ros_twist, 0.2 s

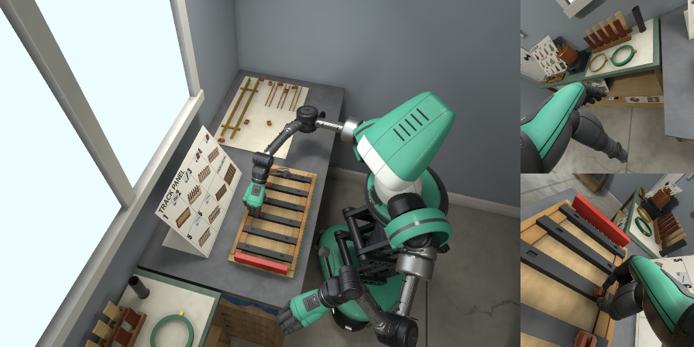R 576 -59 852, 3 3 -100, 43 90 4, 8, tips 16 30 124, 16 61 125, 7 45 63, -10 43 56, -22 42 51. L 515 386 1026, 1 -1 -100, -99 -17 -1, 96, tips 15 12 123, 21 -106 124, 4 -106 125, -13 -107 122, -28 -104 102. Base. Camera 662 646 2046, -8 -60 -80, -99 14 0

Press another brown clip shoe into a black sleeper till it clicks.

right_twist: {linear: {x: -0.007, y: -0.009, z: 0.065}, angular: {x: 0.00, y: 0.00, z: 0.00}}
right_gripper: {position: 0.018}
right_thumb: {thumb_x: -0.001, thumb_y: -0.006, thumb_z: 0.005}
right_index: {index_x: -0.002, index_y: 0.025, index_z: 0.000}
right_middle: {middle_x: 0.000, middle_y: -0.008, middle_z: 0.022}
right_ring: {ring_x: 0.000, ring_y: -0.005, ring_z: 0.017}
right_little: {little_x: 0.002, little_y: -0.009, little_z: 0.016}
left_twist: {linear: {x: 0.000, y: 0.000, z: 0.000}, angular: {x: 0.00, y: 0.00, z: 0.00}}
left_gripper: {position: 0.096}
left_thumb: {thumb_x: 0.000, thumb_y: 0.000, thumb_z: 0.000}
left_index: {index_x: 0.000, index_y: 0.000, index_z: 0.000}
left_middle: {middle_x: 0.000, middle_y: 0.000, middle_z: 0.000}
left_ring: {ring_x: 0.000, ring_y: 0.000, ring_z: 0.000}
left_little: {little_x: 0.000, little_y: 0.000, little_z: 0.000}
cmd_vel: {linear: {x: 0.000, y: 0.000}, angular: {z: 0.00}}
